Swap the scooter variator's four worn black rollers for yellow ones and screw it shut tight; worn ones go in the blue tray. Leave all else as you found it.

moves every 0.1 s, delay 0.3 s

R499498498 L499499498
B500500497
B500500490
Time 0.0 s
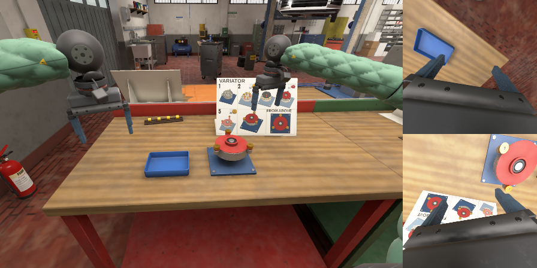C531 R566572421500600500409500459110e658543338 L434567357500600500409500459110e334529282 E476531

B500500481
L501498499 B500500472
B500500462
B500500454
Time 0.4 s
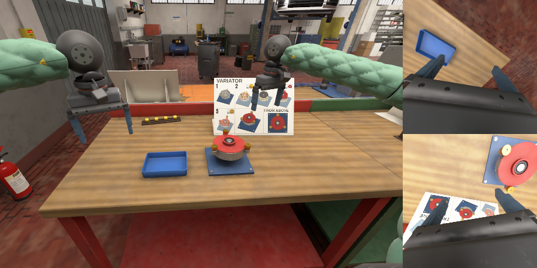C531 R566572421500600500409500459110e658543340 L434567357500600500409500459110e334529280 E476531

B500500446
B500500438
B500500433
B500500426
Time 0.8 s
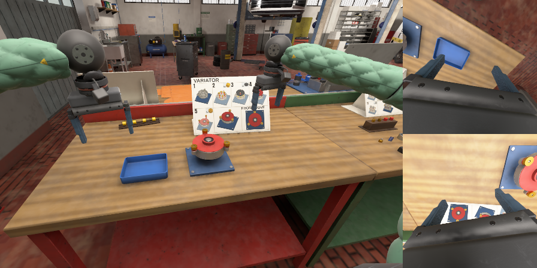C531 R566572421500600500409500459110e659543338 L434567357500600500409500459110e335528282 E476531

B500500424
B500500420
B500500421
B500500419
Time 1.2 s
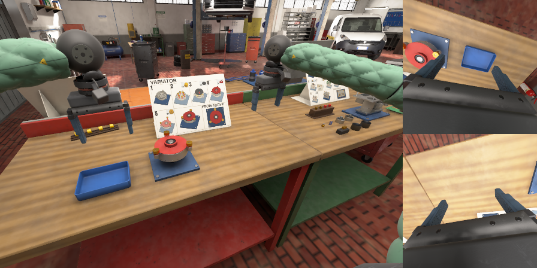C531 R566572421500600500409500459110e655543343 L434567357500600500409500459110e333529276 E476531

B500500421
B500500423
B500500427
B500500431
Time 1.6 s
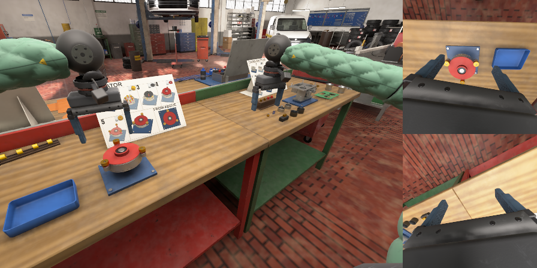C531 R566572421500600500409500459110e654543343 L434567357500600500409500459110e332529276 E476531

B500499439
B500499444
R500498499 B500500452
B500500461
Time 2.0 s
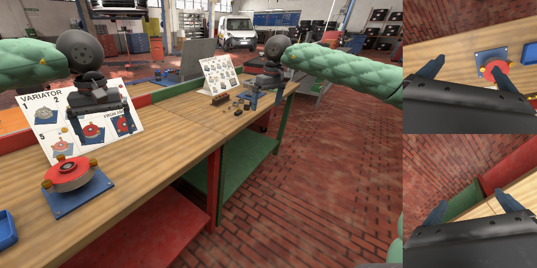C531 R566572421500600500409500459110e655543342 L434567357500600500409500459110e332529277 E476531

B500500469
B500500479
B500500488
hold
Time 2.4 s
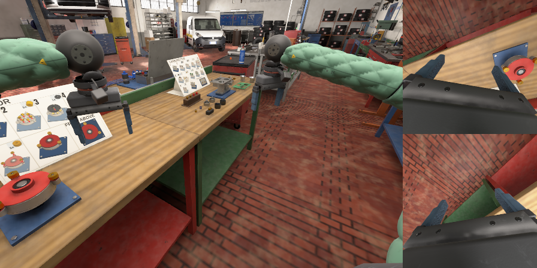C531 R566572421500600500409500459110e656543340 L434567357500600500409500459110e333529279 E476531

hold
hold
E508500
E529501
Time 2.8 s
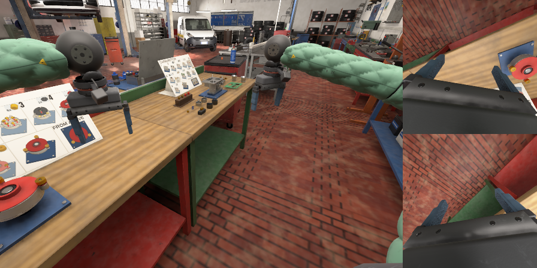C531 R566572421500600500409500459110e658542338 L434567357500600500409500459110e334529281 E476531

E561501
E595502
E621502
E634502
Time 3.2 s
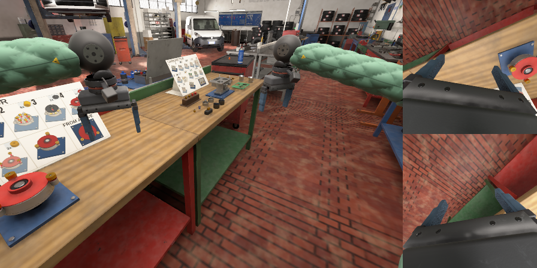C531 R573572419500600500407500463110e662543333 L439567360500600500407500463110e336529288 E478531

E632502
E616502
E587502
E551501
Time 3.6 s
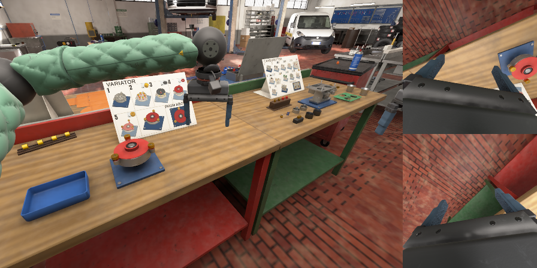C532 R660572354500600500401500516110e693542234 L515567372500600500401500516110e390528363 E509532

hold
hold
hold
hold
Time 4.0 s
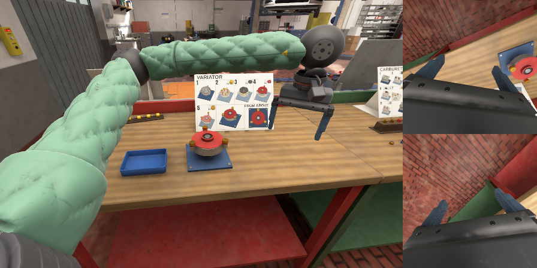C532 R695572288500600500413500550110e682542165 L566567357500600500413500550110e446528393 E530532

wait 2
L490501507500502500460
L480503517500504500460
L469505528500507499460
L462506535500509499460e460515500
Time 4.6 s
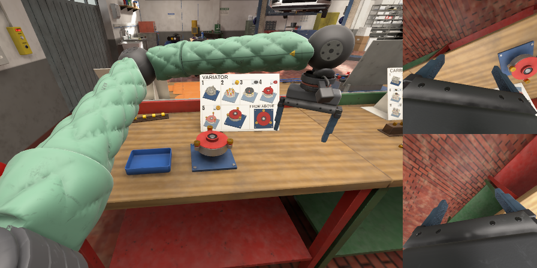C532 R696572285500600500414500551110e681542162 L568567356500600500414500551110e448528394 E531532

L458507537500510500470e458515498
L458509537500510500500e459515496
L460511537500510500500e461516495
L460512538501510501500e463516494
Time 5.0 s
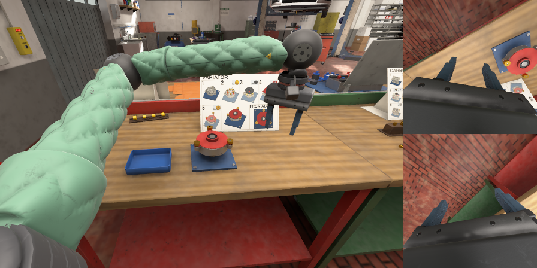C532 R695572286500600500414500551110e681542162 L556569368500600500420500559053e433533394 E531532

L463513534501510501500e467513493
L467514529500509500500
L476510521500506500500
L484507514500504500500
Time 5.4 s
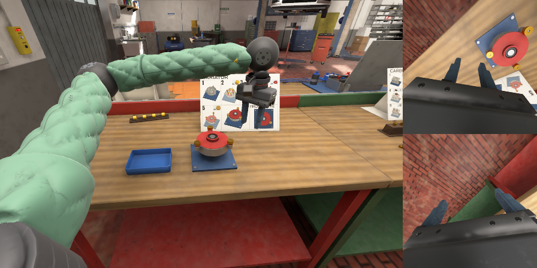C532 R696572285500600500414500551110e682542162 L539574384500600500430500571042e414539391 E531532

L492504506
L497502502
hold
hold
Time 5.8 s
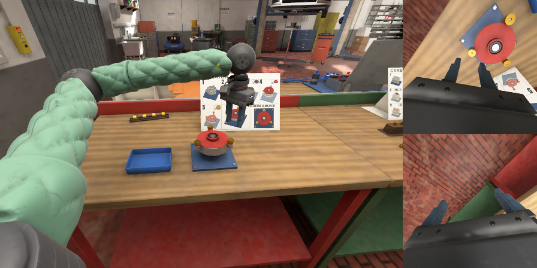C532 R696571285500600500414500551110e682542162 L529579394500600500437500578042e404543388 E531532

L498499499
hold
hold
hold
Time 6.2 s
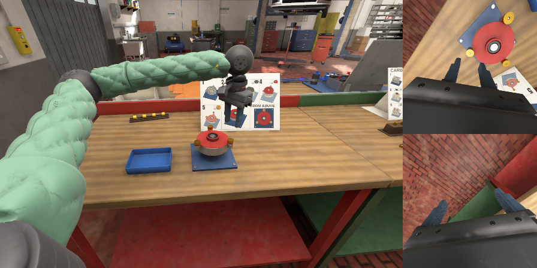C532 R696571285500600500414500551110e682542162 L528579395500600500438500578042e403543388 E531532

hold
L499498499
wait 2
L498499499
hold
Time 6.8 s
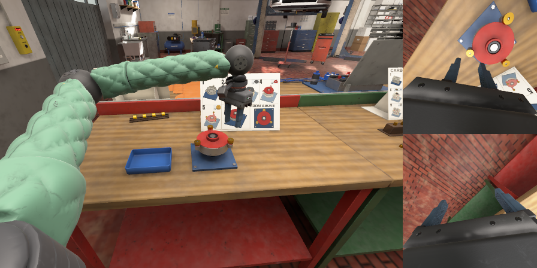C532 R696571285500600500414500551110e682542162 L528579395500600500438500578042e403543388 E531532

Le503495501
Le503488500
Le502483499
Le503484499
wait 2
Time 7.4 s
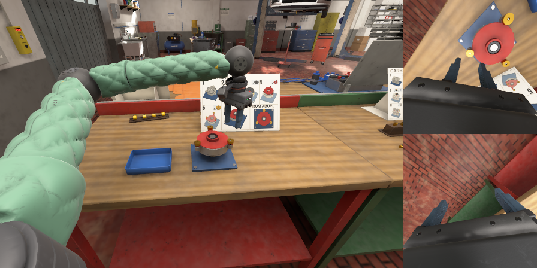C532 R696571285500600500414500551110e682542162 L528580394500600500438500578042e402541388 E531532

hold
L498508500500506500500
L498517500501512500500
L499525500501515500500e504511503
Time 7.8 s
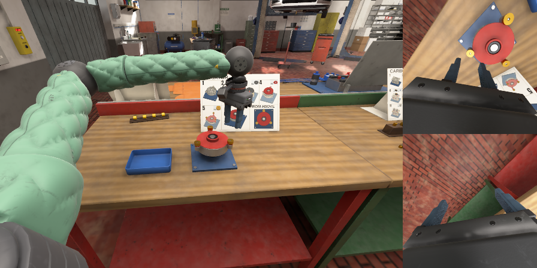C532 R696572285500600500414500551110e682542162 L528580394500600500438500578042e402537387 E531532

L499528500500515500500e504511503
L498528500500511500500e505513503
L498524500500505500500e505512503
L498519500e505510503
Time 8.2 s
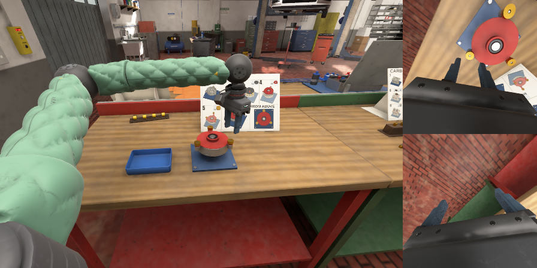C532 R696572285500600500414500551110e682542162 L528587395500600501450500587042e402540387 E531532

L499513499500500499460e504506502
L499506499500500499460e505505502
L498501500500500500460e505503502
hold
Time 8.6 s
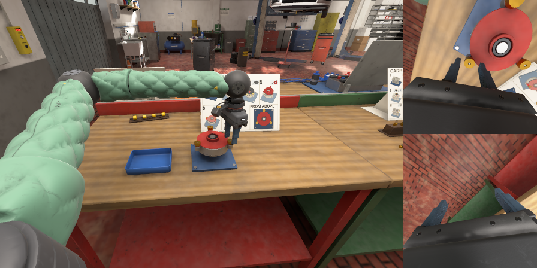C532 R696572285500600500414500551110e682542162 L528599395499600500459499591042e401544388 E531532

hold
hold
hold
hold
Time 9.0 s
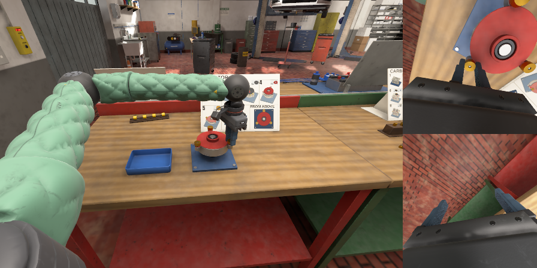C532 R696572285500600500414500551110e682542162 L528600395500600500459500591023e401545388 E531532

L499499500500478500500
L498499500500455500500
L498499500500446500500e506499502
L498499500500447500500
L498499500501445500500e504496501
L498499500501445500500
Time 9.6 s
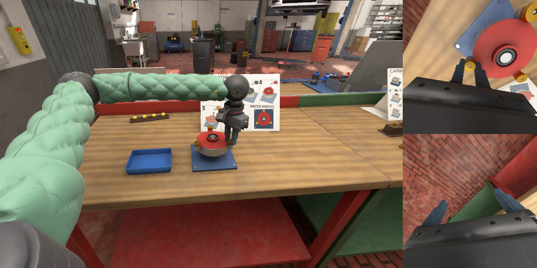C532 R696572285500600500414500551110e682542162 L528600395500600500432500573023e401545388 E531532

L498499500500447500500
L498499500500446500500e505498502
L498499500500446500500
L498499500500446500500
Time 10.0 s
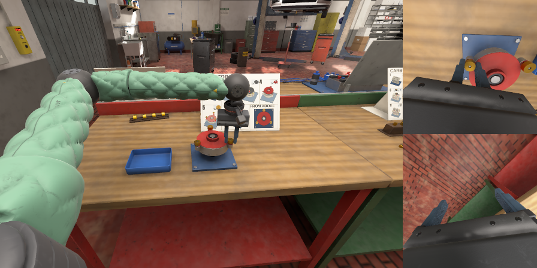C532 R696571285500600500414500551110e682542162 L528600395500600500400500500023e401543388 E531532

L498499500500446500500e506499502
L498499500500445500500
L498499500500445500500e504495501
L498499500500446500500
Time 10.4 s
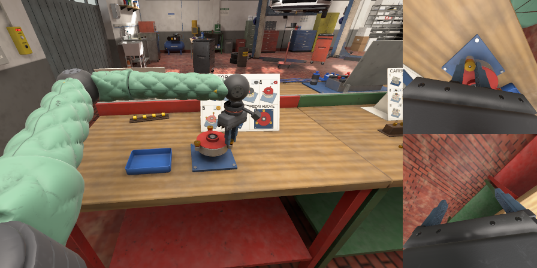C532 R696572285500600500414500551110e682542162 L528600395500600500431500428023e401543388 E531532

L498499500500446500500
L498499500500446500500e505498502
L498499500500445500500
L498499500500447500500
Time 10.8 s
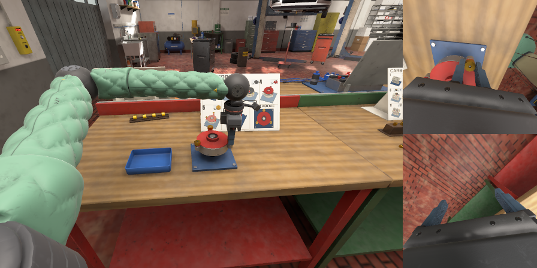C532 R696571285500600500414500551110e682542162 L528600395500600500506500400023e401540388 E531532

L498499500500446500500e504496501
L498499500500446500500
L498499500500446500500
L498499500501446500500e506498502
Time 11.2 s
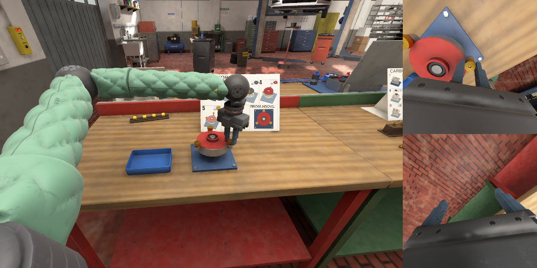C532 R696572285500600500414500551110e682542162 L528600395500600500577500436023e401540388 E531532

L498499500501446500500
L498499500500445500500e507497502
L498499500500446500500
L498499500500446500510e507497502
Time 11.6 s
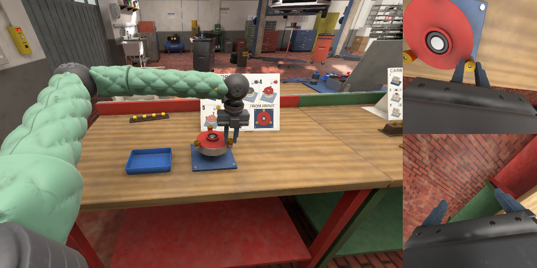C532 R696571285500600500414500551110e682542162 L528600395500600500599500511023e401538387 E531532

L498499500500460500508
L498499500500482500500
hold
L499499499
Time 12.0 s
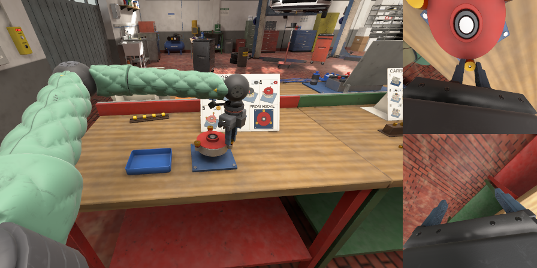C532 R696572285500600500414500551110e682542162 L528600395500600500560500580023e401537387 E531532

L499499499500514500500
L499499499500536500500e506501502
L499499499500550500500
L499498499500554500500
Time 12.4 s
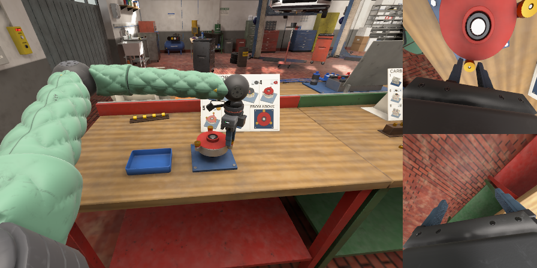C532 R696572285500600500414500551110e682542162 L528601395500600500546500589031e401537387 E531532

L498499500500554500500e506506503
L498499500500554500500
L499499500500554500500e504503502
L499499499500554500500
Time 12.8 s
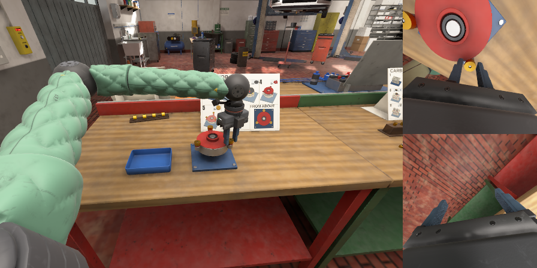C532 R696571285500600500414500551110e682542162 L528600395500600500591500542031e401537387 E531532

L499498499500554500500
L499499500500554499500e503503502
L498500500500554500500
L498499500500554500500
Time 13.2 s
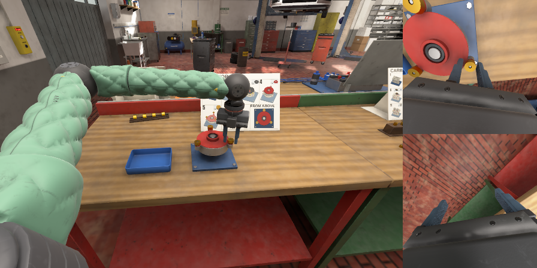C532 R696571285500600500414500551110e682542162 L528599395499600500593501463031e402538387 E531532

L499499499500554500500e504504502
L499499499500554500500
L499498499500553500500
L498498500499553500500e504503502
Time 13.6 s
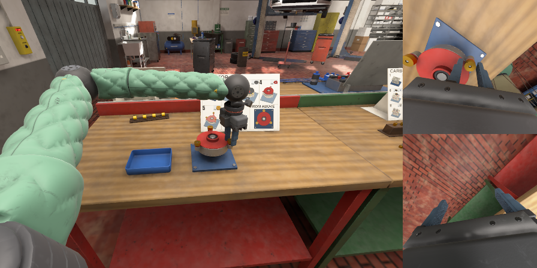C532 R696572285500600500414500551110e682542162 L528600395500600500536501407031e401540388 E531532

L498499500499554500500
L498499500500554500500
L498500499500554500500e506506503
L499499499500554500500
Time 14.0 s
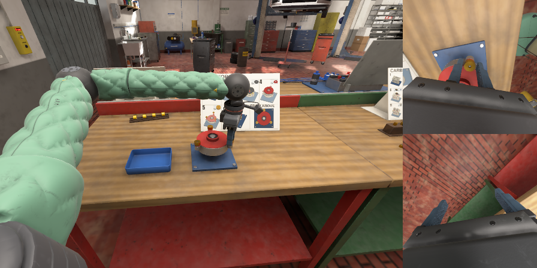C532 R696571285500600500414500551110e682542162 L528600395500600500457500410031e401541387 E531532

L499499500500554500500e504501502
L499500500500554500500
L499498500500554500500
L499498499500554500500e504503502
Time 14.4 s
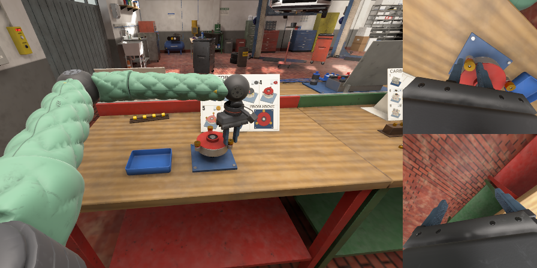C532 R696572285500600500414500551110e682542162 L528601395500600500408500460031e401543388 E531532

L498499500500554500500
L498499500500554500500
L498499499500547500469e504503502
L499498499500527500500
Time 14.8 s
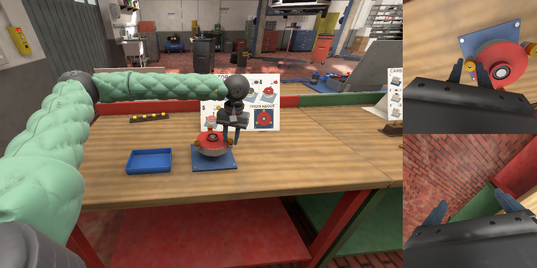C532 R696572285500600500414500551110e682542162 L528600395500600500413500549031e401544388 E531532

L499499500500508500500
L499499500
hold
hold
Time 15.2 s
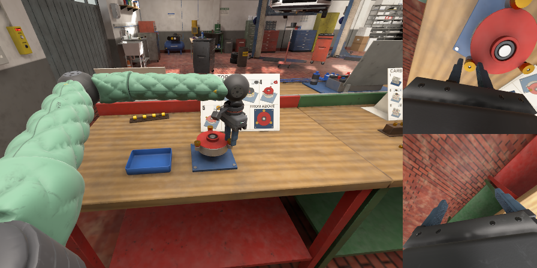C532 R696572285500600500414500551110e682542162 L528600395500600500459500591025e401544388 E531532

L499499500500493500500
L499499500500473500500
L499499500500454500500
L499499500500446500500e506499502
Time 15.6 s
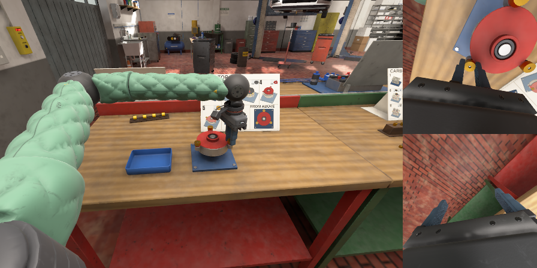C532 R696572285500600500414500551110e682542162 L528600395500600500458500591023e401545388 E531532

L499499500500445500500
L498499500500446500500e504496501
L498499500500445500500
L498499500500446500500
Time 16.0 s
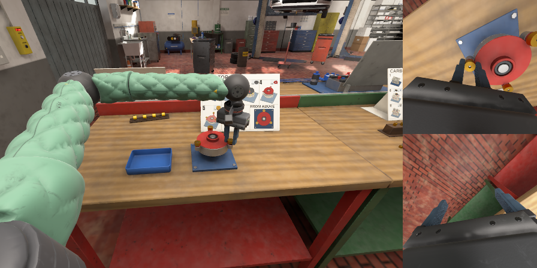C532 R696572285500600500414500551110e682542162 L528600395500600500411500546023e401544388 E531532

L498499500500445500500e506498502
L498499500500446500500
L498499500500447500500
L498499500500446500500e507499502
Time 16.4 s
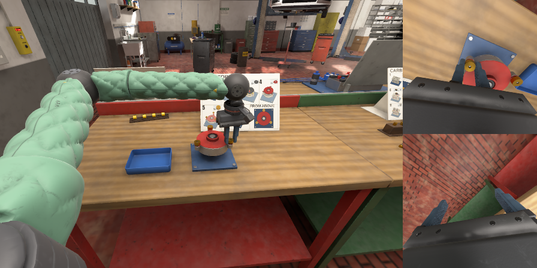C532 R696571285500600500414500551110e682542162 L528600395500600500406500466023e401543388 E531532

L498499500500445500500
L498499500500446500500e505496501
L498499500500446500500
L498499500500446500500
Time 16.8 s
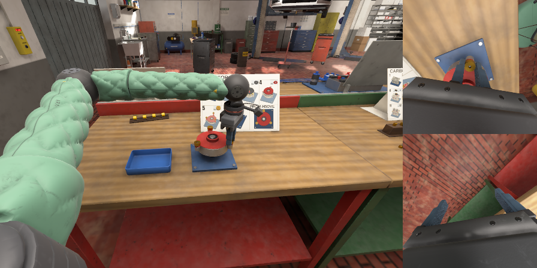C532 R696572285500600500414500551110e682543162 L528600395500600500460500408023e401542388 E531532

L498499500500445500500e506497502
L498499500500446500500
L498499500500446500500
L498499499500446500500e507498502
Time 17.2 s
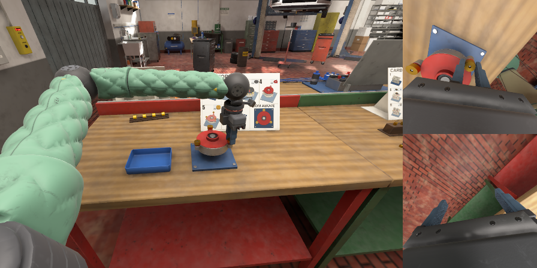C532 R696571285500600500414500551110e682542162 L528599395500600500539500408023e401540387 E531532

L498499499500446500500
L498499499500446500500e507497502
L498499499500447500500
L498499499500446500500e507498502
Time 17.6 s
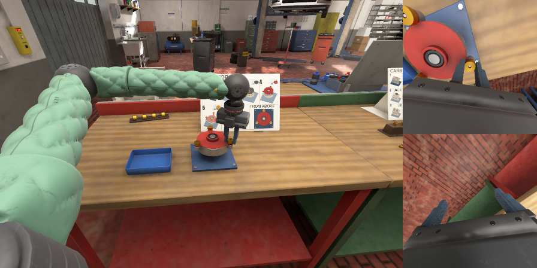C532 R696572285500600500414500551110e682542162 L528600395500600500594500467023e401539387 E531532

L498499499500446500500
L498499499500446500500e505495501
L498499499500447500510
L499499499500465500508
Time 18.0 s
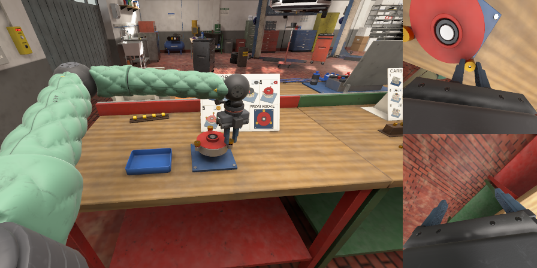C532 R696572285500600500414500551110e682542162 L528600395500600500589500545023e401538387 E531532

hold
hold
L498499500500500500500
hold
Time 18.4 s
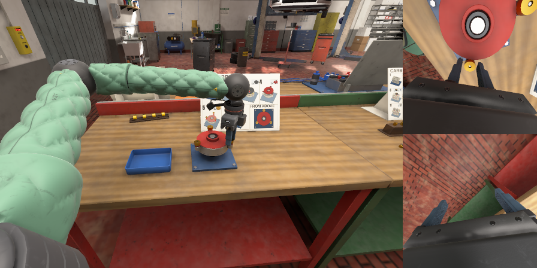C532 R696571285500600500414500551110e682542162 L528600395500600500548500588033e401536387 E531532

hold
L499499499500523500500
L499499499500545500500e506505503
L499499500500554500500
L499498500500554500500e503502502
L498499500500554500500
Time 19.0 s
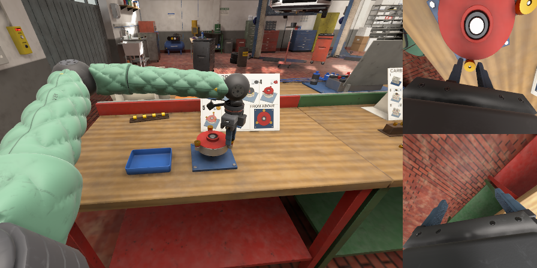C532 R696571285500600500414500551110e682542162 L528600395500600500557500582031e402536387 E531532

L498499499500553500500
L499499500500554500500e504506503
L499499500500554499500
L499499500500553500500e503502502
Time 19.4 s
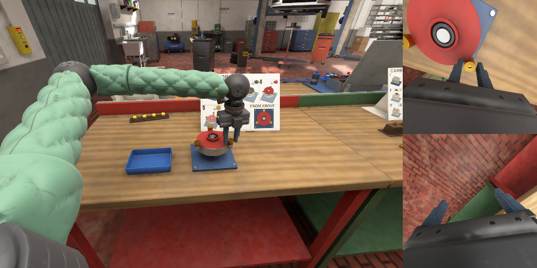C532 R696571285500600500414500551110e682542162 L528600395499600500599501515031e402537387 E531532

L498499499500553500500
L499498499500555500500
L498499500500554500500e504504502
L498499500500553500500
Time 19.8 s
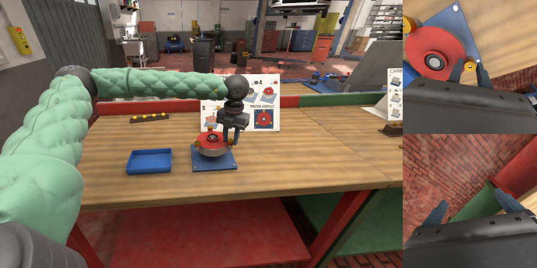C532 R696572285500600500414500551110e682542162 L528600395500600500579500439031e401540387 E531532

L499499499500554500500
L499499499500554500500e504503502
L498499500500553500500
L498498500500555500500
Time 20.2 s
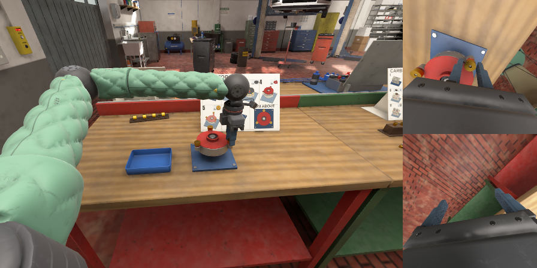C532 R696572285500600500414500551110e682542162 L528600395500600501509501400031e401541387 E531532

L499499499499554500500e507505503
L499499500500553500500
L499499500500553500500e504501502
L498499499500554500500
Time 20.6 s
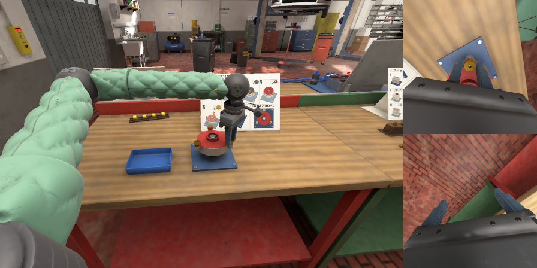C532 R696571285500600500414500551110e682542162 L528600395500600501433500426031e401542388 E531532

L499498499500553500500
L499499500500554500500e507505503
L498500500500554500500
L498499500500554500500e505503502
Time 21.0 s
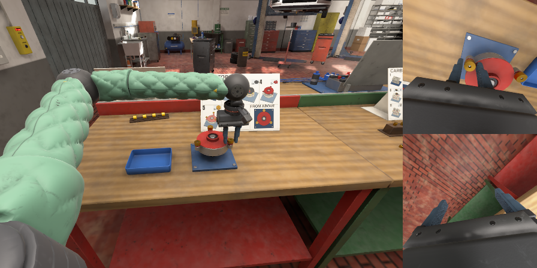C532 R696571285500600500414500551110e682542162 L528600395500600500400500497031e401543388 E531532

L498499499500554500469
L499498500500540500500
L499498500500517500500
hold
